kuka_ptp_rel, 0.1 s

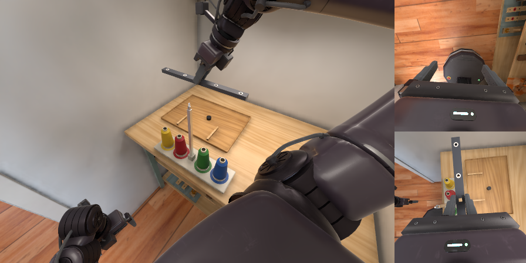R joints 27 133 0 120 -58 38 -58, 427 -363 1174, 49 10 -86, 20 -98 1, 22. L joints -9 -5 -17 119 -20 -113 35, 365 84 771, 0 0 -100, 0 -100 0, 110. Torso joints 661. Base. Head -43 45. Camera 112 -57 1375, 51 -48 -71, -68 -73 0

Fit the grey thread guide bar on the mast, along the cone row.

R: PTP_REL {A1 0.86, A2 -0.14, A3 2.60, A4 3.15, A5 -0.17, A6 0.22, A7 4.01}
R: GRIP(1.1)
